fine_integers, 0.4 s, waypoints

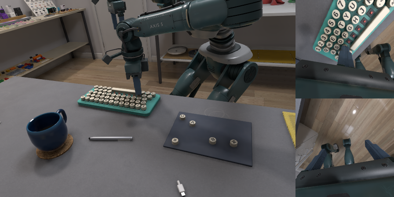R 382 -166 186, 0 0 -100, 0 -100 0, 110. L 456 208 46, 0 0 -100, -44 -90 0, 0. Base. Camera 647 794 385, -30 -80 -52, -91 41 -10
38235,-16631,18645,-31411,23,-5,11000,45616,20811,4580,30566,-7124,-20,0,0,0,0

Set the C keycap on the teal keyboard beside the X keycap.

38220,-16637,18619,-31416,21,-3,11000,45160,21835,5215,30420,-7731,-21,2300,-63,23,4
